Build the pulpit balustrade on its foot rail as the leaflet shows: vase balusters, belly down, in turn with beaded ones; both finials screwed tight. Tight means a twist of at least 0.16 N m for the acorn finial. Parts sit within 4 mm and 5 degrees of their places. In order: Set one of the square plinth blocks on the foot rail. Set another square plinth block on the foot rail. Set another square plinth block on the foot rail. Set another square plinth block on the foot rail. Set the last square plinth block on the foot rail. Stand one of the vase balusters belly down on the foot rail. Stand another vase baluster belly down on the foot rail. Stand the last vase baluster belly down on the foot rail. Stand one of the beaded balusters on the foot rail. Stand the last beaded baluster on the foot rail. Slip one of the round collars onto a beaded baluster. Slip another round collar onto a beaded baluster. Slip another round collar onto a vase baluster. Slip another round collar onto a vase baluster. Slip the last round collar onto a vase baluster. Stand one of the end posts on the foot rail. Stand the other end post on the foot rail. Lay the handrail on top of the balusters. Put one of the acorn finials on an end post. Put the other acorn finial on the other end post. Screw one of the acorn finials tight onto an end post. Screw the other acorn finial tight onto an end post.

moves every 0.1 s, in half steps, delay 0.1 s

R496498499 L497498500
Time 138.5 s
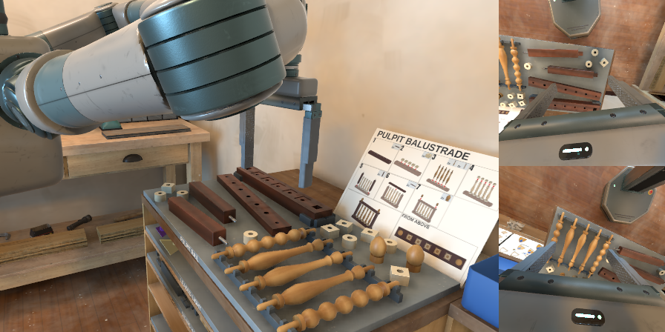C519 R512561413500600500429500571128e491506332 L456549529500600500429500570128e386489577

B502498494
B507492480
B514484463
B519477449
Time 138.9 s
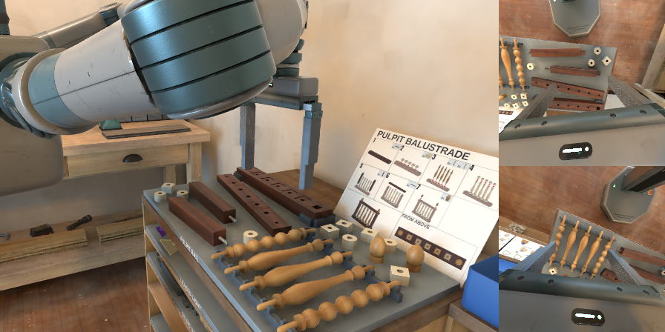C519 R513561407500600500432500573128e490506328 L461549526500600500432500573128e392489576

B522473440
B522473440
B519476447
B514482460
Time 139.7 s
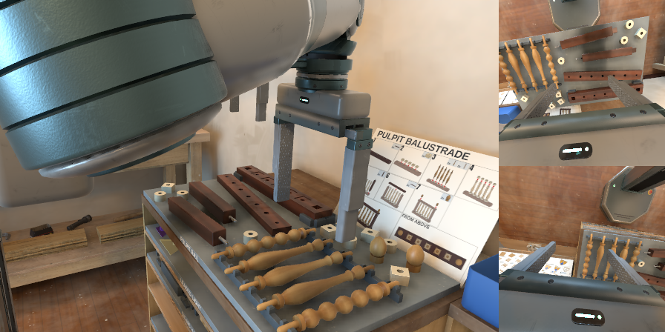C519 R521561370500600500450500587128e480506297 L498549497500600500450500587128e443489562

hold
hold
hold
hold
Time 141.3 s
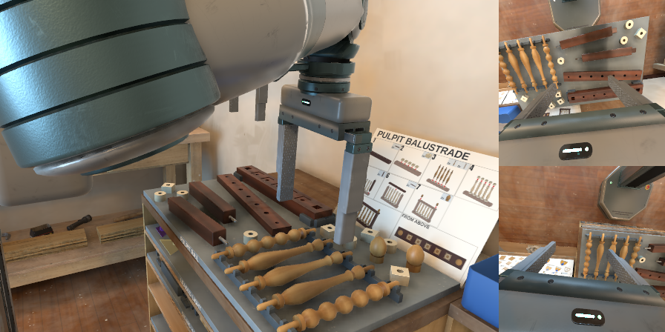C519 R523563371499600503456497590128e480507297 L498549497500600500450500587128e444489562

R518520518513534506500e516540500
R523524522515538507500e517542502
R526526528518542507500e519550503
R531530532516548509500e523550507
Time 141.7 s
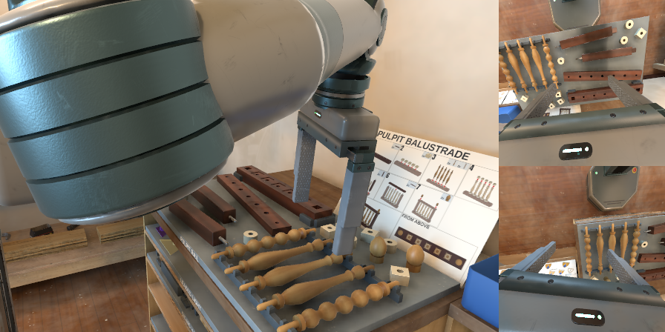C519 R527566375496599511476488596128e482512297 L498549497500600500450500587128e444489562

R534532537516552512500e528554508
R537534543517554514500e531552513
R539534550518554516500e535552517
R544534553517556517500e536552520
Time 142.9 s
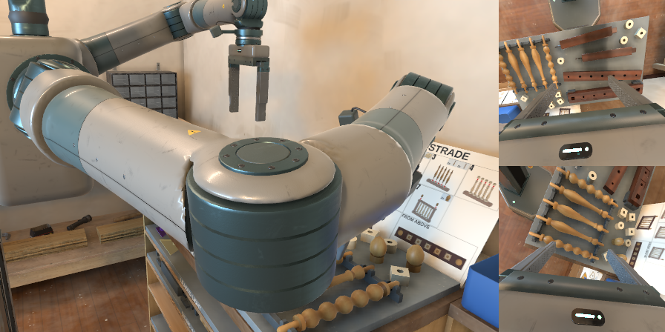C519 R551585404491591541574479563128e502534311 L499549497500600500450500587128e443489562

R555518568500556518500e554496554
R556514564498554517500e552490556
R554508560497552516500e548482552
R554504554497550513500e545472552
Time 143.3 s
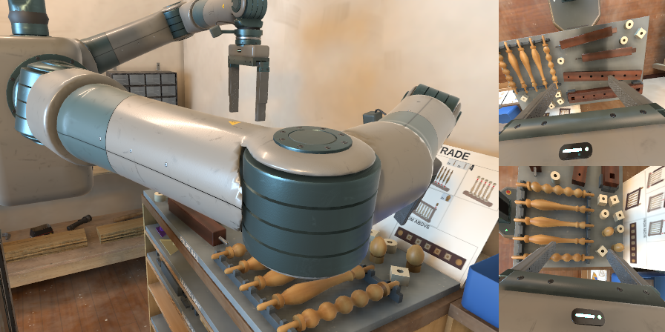C519 R561588416494590543593489535128e510533320 L498549497500600500450500587128e443489562

R552500547495548512500e540470548
R553496540495546509500e538470548
R549494535496544507500e532468546 Le504502498
R547492528496540505500e529468543
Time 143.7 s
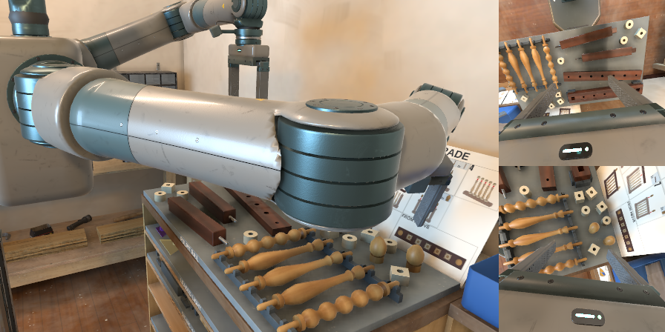C519 R570589424499591541600498507128e517528328 L498549497500600500450500587128e443489562

R544490522495538503500e524466539
R541486517496534502500e521466537
R536484513497530500500e518472531
R531486510497526500500e515472529
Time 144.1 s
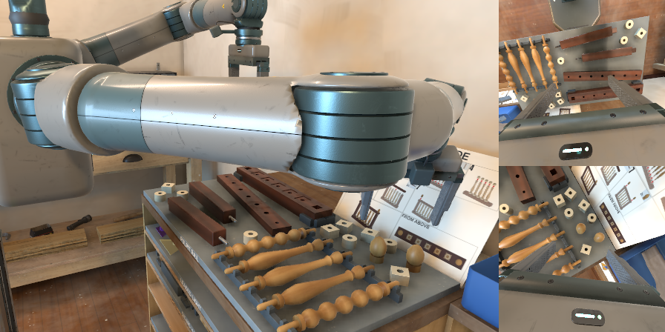C519 R578587428505592538599500485128e521522335 L498549497500600500450500587128e443489562

R525488508497520500500e512478523
R519490506498516499500e508482518
R513490503498510499500
hold
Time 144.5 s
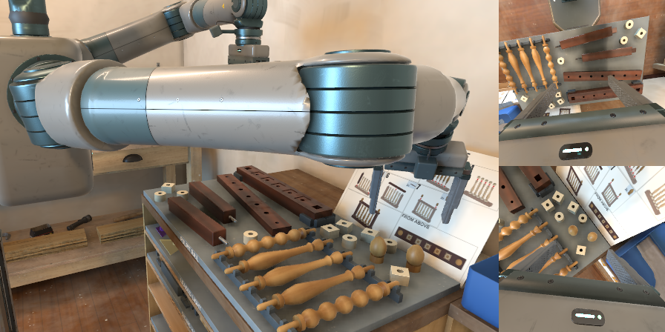C519 R583586429510593536596500473128e523518338 L498549497500600500450500587128e443489562

R500496500
R497498500500502500500
hold
hold
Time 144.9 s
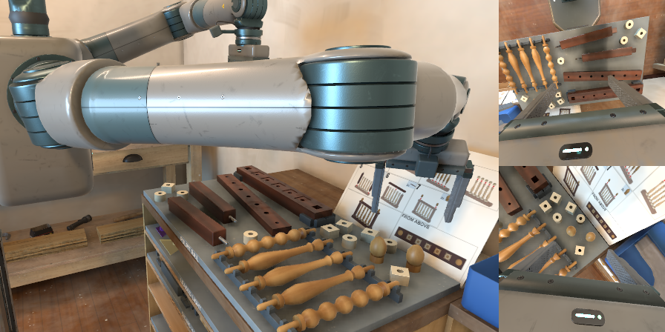C519 R584585429510593536596500471128e523517339 L498549497500600500450500587128e443489562

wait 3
R494496500
R493494502
hold
hold
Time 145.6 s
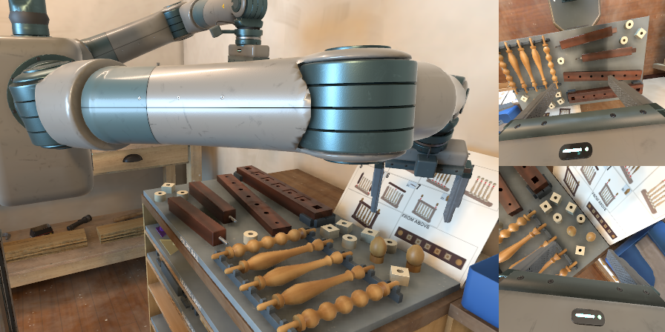C519 R583585429511593536596500471128e523517338 L498549497500600500450500587128e443489562

hold
R497518500500500500460 L488502516498484499460
R497540500500500500460 L479508537498466496460
R497572500500500500460 L466514561497444495460
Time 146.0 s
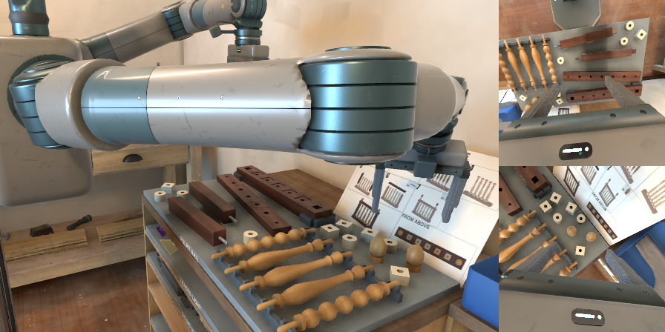C519 R583587429510593536596500471108e523517338 L498550498500600500446500584098e443489562

R497592503500500500462 L460516577495428493472
R496604502 L455518586495418493500
R497602500e508538512 L456520588495414493500
R496584499e506528511 L453520589495414493500
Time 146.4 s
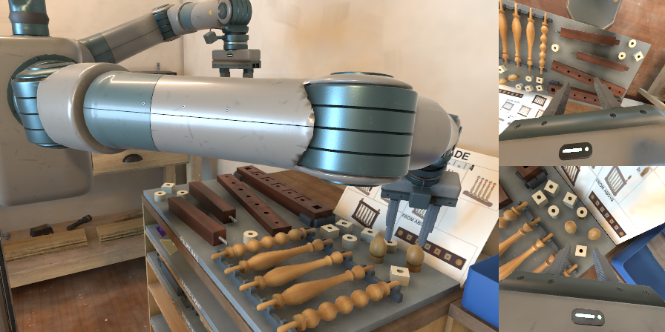C519 R583603430510593536596501471054e524523340 L491553511504600499416505554060e432490573

R497560500500500497500 L453520589494414492500
R497532500 L453520589494416492500e409510556
L453520591492416493500e407512552
R497502500 L453520591492416493500
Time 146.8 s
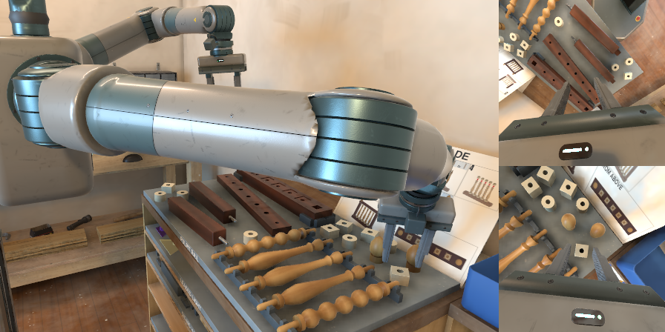C519 R583613429511593536596500471054e525527341 L484557527510599499401510506060e416491584

L454520590490414494500
L453520589490414494500
L454520590488416492500
L453522589487416494500e403528533
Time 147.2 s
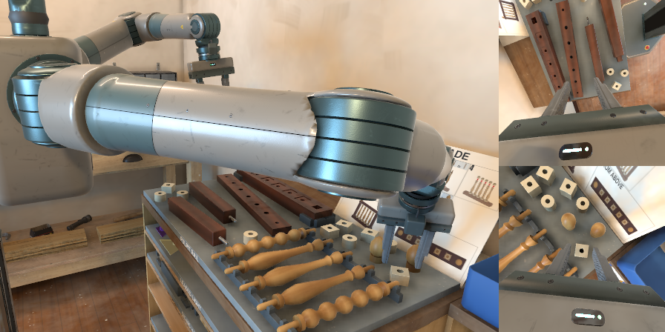C519 R583613429511593536596500471054e525527341 L476560542515599499411513455060e399495592

L454522590485416493500
L453520589485416493500
L454520590485416493500
L454520590485416493500
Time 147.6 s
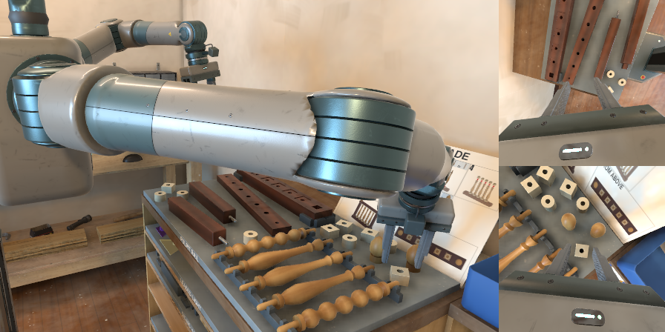C519 R583613429511593536596500471054e525527341 L468564558520598499445510417060e381500597

L456524588485418493500
L456534581485422493500e420538507
L461544572488432492500e434536504
L473552550491452495500e456530502
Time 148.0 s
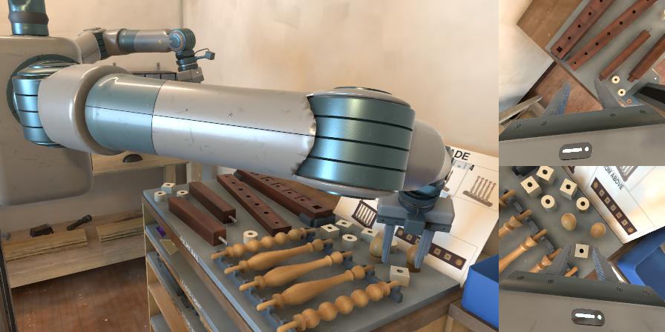C519 R583613430511593536596500471054e525527341 L461569571524597500486504401060e365507599

L482552530497472497500
L492536512498488499500
L497518503
hold
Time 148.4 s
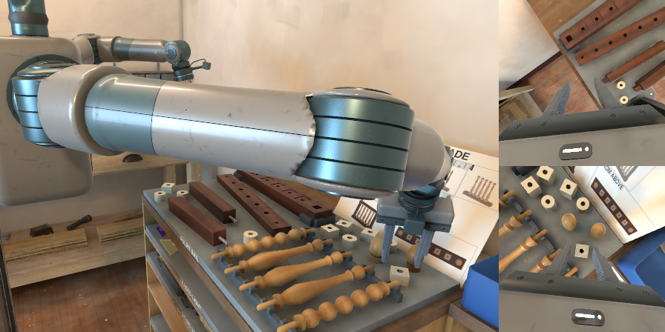C519 R583613430511593536596500471054e525527341 L458578578526597502508500400060e358512599

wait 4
R500498497 L497496497
hold
hold
hold
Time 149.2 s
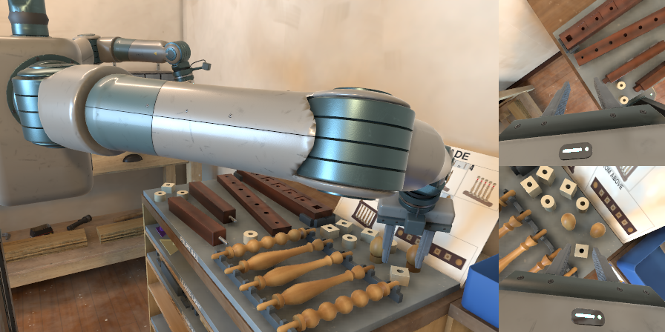C519 R584613429511593536596500471054e525527341 L458578578526597502508500400060e358512599

L497498500
hold
R497502500
R498516499
R498534499
R498544499
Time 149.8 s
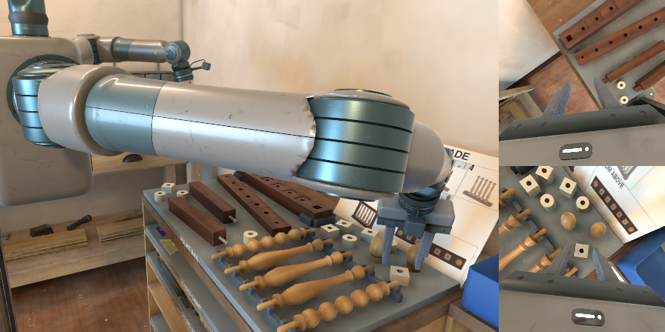C519 R584615429511593536596500471054e525528341 L458578578526597502508500400060e358513599

R498546499
R498530499
hold
hold
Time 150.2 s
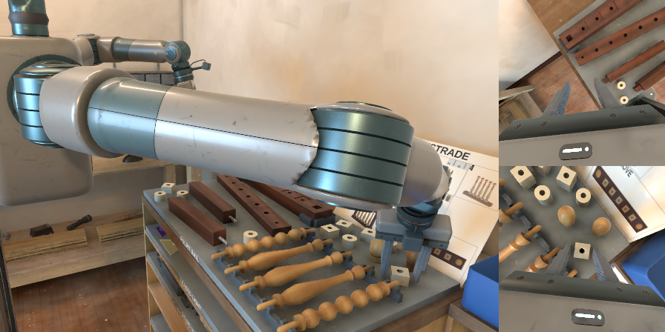C519 R584622429511593536596500471054e526531342 L458578578526597502508500400060e358513599

R498498499500500500468
hold
hold
hold
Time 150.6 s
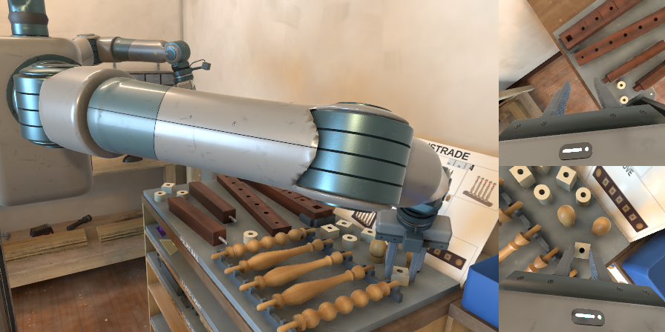C519 R584622429511593536596500471035e526531342 L458578578526597502508500400060e358513599

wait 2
R498472499 L492506491500514500494
R498444499 L486514483498530499500
R497414500 L475526471497550497500
R496402502e497462495 L469532463495566496500
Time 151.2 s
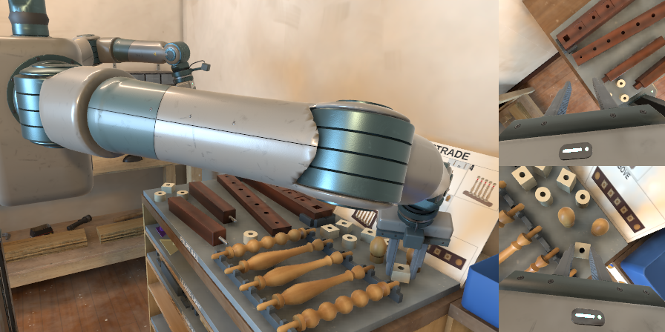C519 R584619429511593536596500471035e525530342 L457579577526597500501500400054e357513600

R496412505e498462499 L464538459495576496500
R494430510500498500500 L464540459495580496500
R480450536500494500500 L463542457495580496500
R467458566500488500500 L463540457494580495500
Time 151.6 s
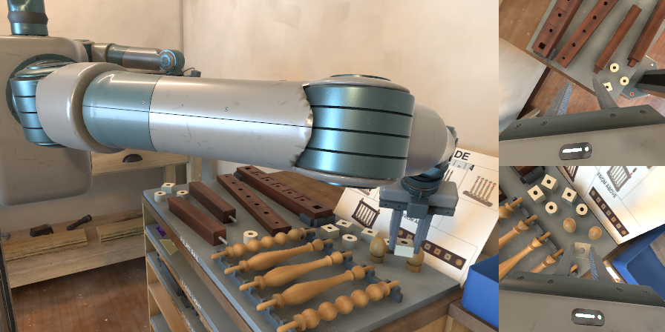C519 R583604430511593536596500471035e524524340 L452585570525596487460498408054e352518599

R453468594498484499500 L461540456494580495500e497512500
R443478612498480499500 L460540458494580495500
R439488619498478499500 L459540459495580496500
R438494621498478499500e532486586 L459538459495580496500
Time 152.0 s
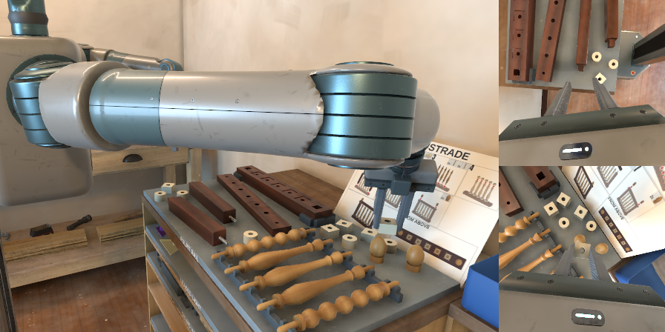C519 R577598444508593536598499480035e528521347 L445592563518595473422497437054e350521599

R437498622500478497500 L459538459495580496500
R438500624500478497500 L460542460495580496500
R438500624500478497500 L460554463495578496500
R438500624498478499500 L462566467495570496500e544516504
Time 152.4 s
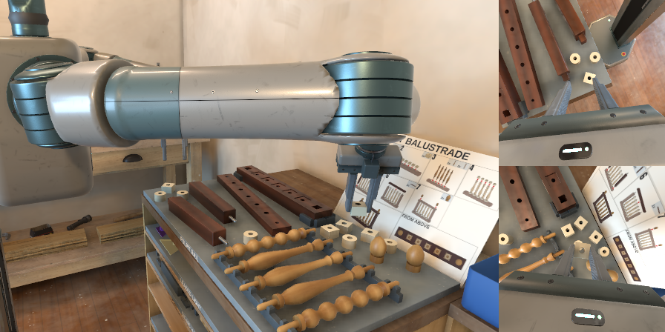C519 R566598465505593536600498493035e533519362 L439600556505594465402498481054e353523600

R438500621498478499500 L473568477497550497500
R438500621500478497500e514496615 L483558486498528499500
R438500621500478497500 L492536493
R437500622500478497500 L495516496500504500500
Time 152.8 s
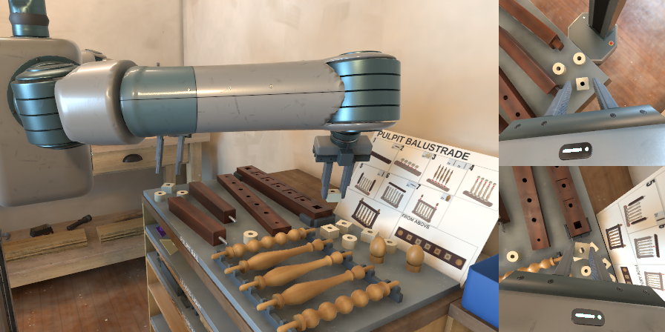C519 R555598486501594535600497506035e536519381 L434611551495593463401500514054e359526601

R438500621500478497500
R438500621500478497500
R438500621500478497500
R438500621500480497500e478506629
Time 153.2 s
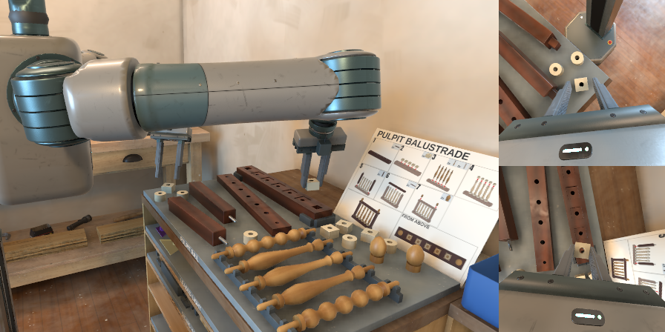C519 R545599508498594534598495520035e536519402 L433613551494593463401500516054e360526601

R438500621500480497500
R439500619500478497500
R439500619500478497500
R439500619500478497500
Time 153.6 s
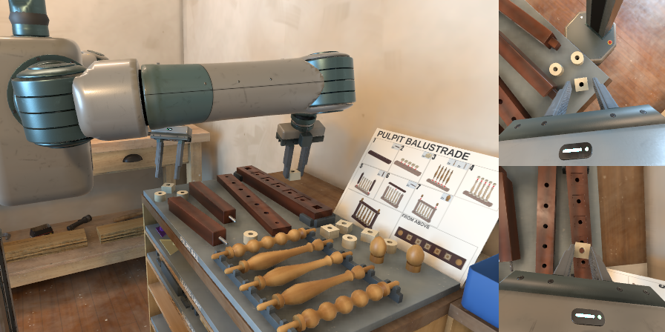C519 R534599529494594532595495532035e531520423 L433613551494593463401500516054e359527601

R439502619500480497500
R442508616500480497500
R451524597500482497500
R460540577503486497500
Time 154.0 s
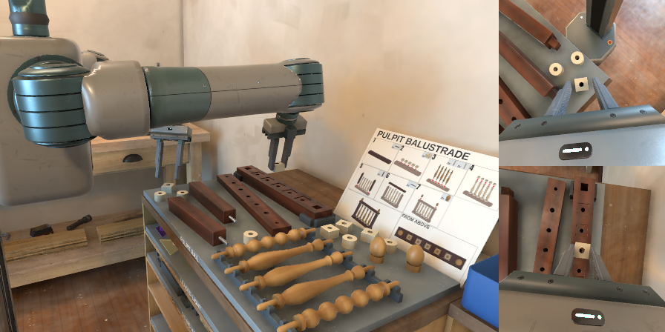C519 R523600550491595530590494544035e521524445 L433613551494593463401500516054e360526601

R474550546503492497500
R488550524501496498500
R495534506
hold
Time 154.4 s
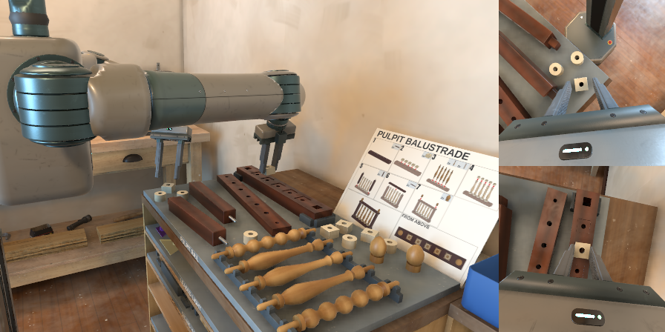C519 R518608561490595530586493550035e514531457 L433613551494593463401500516054e360526601

L500498497
hold
hold
hold
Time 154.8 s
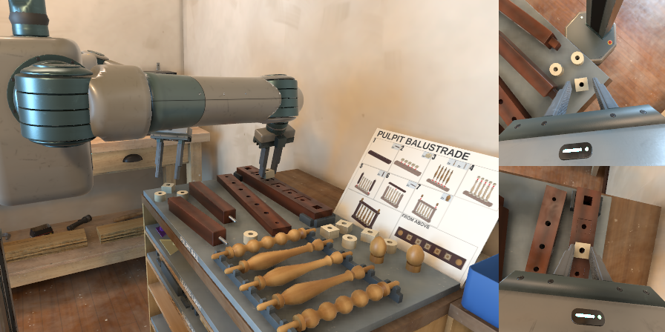C519 R518610562490595530586493550035e513532457 L434613551494593463401500516054e360526601

hold
R500498494 L501498496
R501498493
hold
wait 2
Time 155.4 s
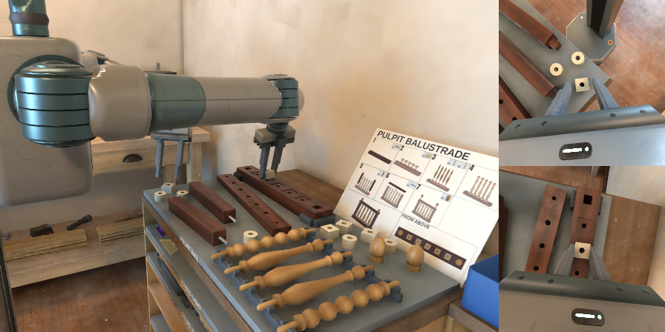C519 R518610561490595530586493550035e513532457 L434613551494593463401500516054e360526601

hold
R500500494 L500516497
R501504493 L500534497
R501508493 L500548497
R498508496 L500546497
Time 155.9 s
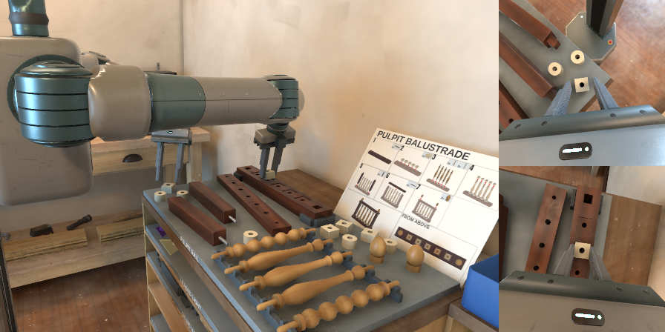C519 R518611561490595530586493550035e513533457 L434617551494593463401500516054e361527601

R496506499 L500532497
R493502499502500501500
R494502498502500507500
R495504496505500512500
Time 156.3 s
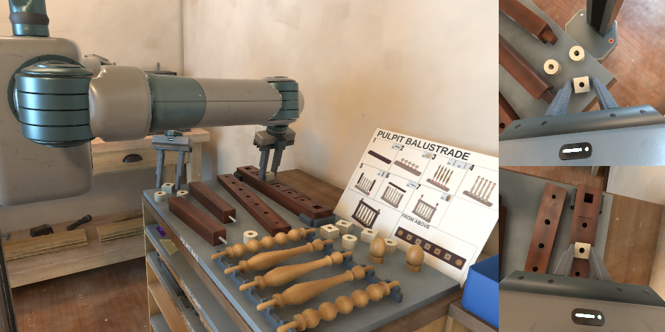C519 R518612561490595530586494550035e513533457 L434622551494593463401500516054e362530601

R501504496505500515500
R501504496505500512500
hold
hold
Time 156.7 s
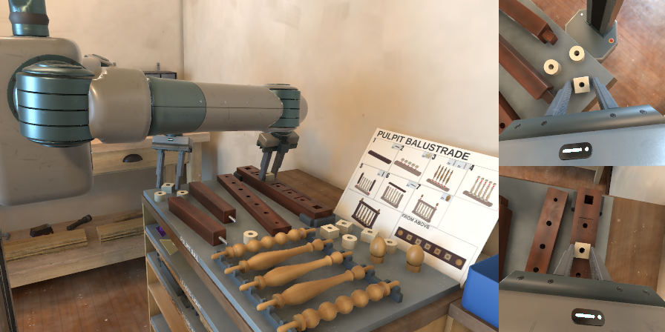C519 R518613561481593533587500550035e514537456 L434622551494593463401500516054e362530601

hold
R500502497498500499512 L500498497500500500468
hold
hold
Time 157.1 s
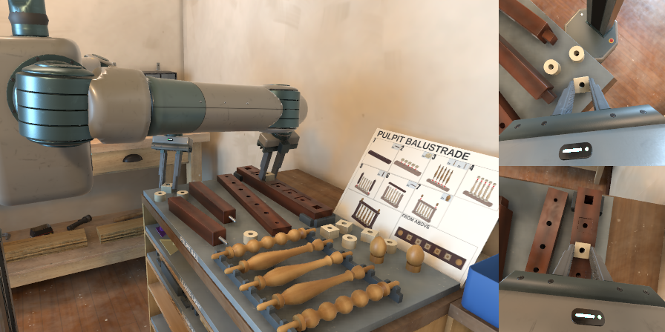C519 R518613561481593532587500550048e514537456 L434622551494593463401500516035e362530601

hold
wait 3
R500472494 L498474499
R503450490502502501500 L503450500501498498500
R514430478502508501500 L517426502501494498500
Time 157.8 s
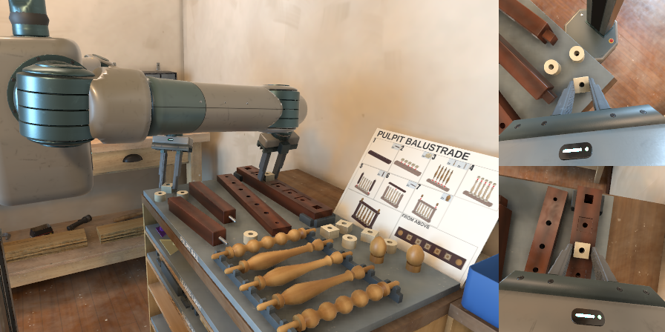C519 R518614561482593532587500550047e514537456 L434622551494593463401500516035e362530601

R524432460500514500497 L537420506498490499500
R545448436500524500500 L566432515498484499500e536474502
R559470416500530500500 L591448523497478497500e551478502
R571488400502536501500 L613468528497472497500e571484500
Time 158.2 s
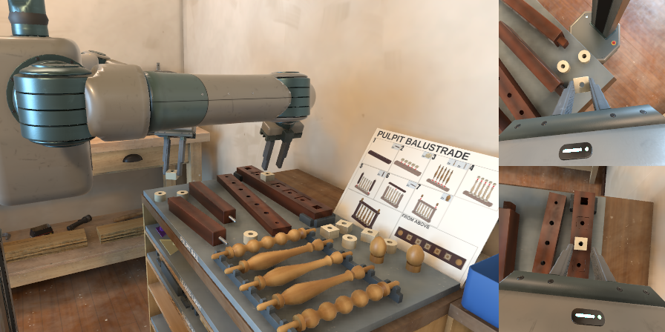C519 R522602555485593534590499543044e520529448 L440609553497593462401501510035e362526601

R574498392500540503500e550476396 L623478532498468496500e572490499
R577502389499540502500 L626482535498466496500e576494497
R575502388499540502500 L627484536498466493500e579498494
R577506386500540500500 L627486536498466493500e582498491
